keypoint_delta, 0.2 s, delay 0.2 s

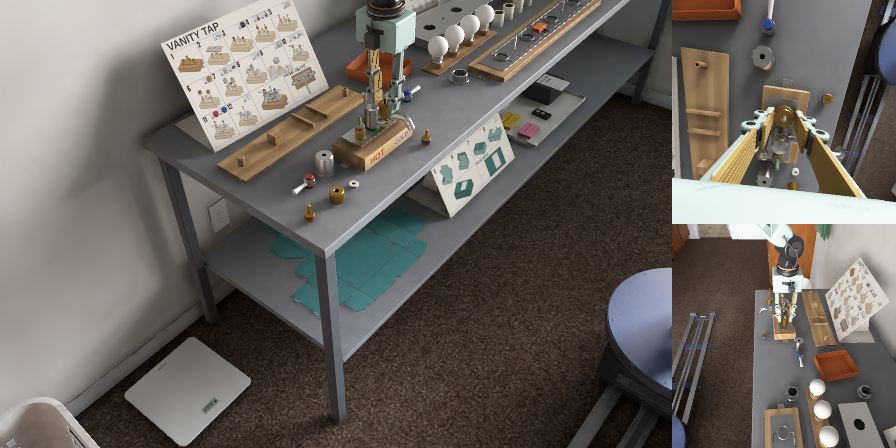R 80 928 1430, 0 100 0, 75 0 -66, 41. Base. Camera 1842, -3 69 72, 100 5 0

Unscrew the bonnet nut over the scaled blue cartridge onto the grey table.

R491500500497499504504499497 B500500500
